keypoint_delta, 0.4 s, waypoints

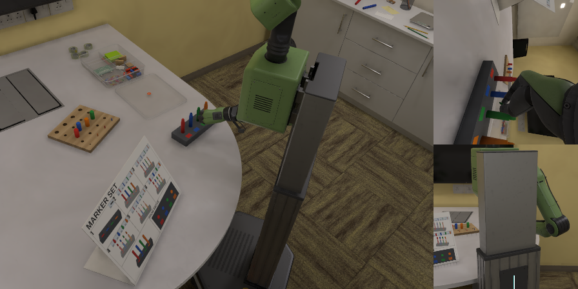R 31 1158 1336, -44 59 68, -88 -12 -47, 0, tips 15 39 125, 16 55 126, 6 44 68, -10 41 60. Base. Camera 1247, 6 70 71, 100 -8 0

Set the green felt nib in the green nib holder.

R541470557463505468468504460t501505499i500494498m500500501r500500500 B500500500
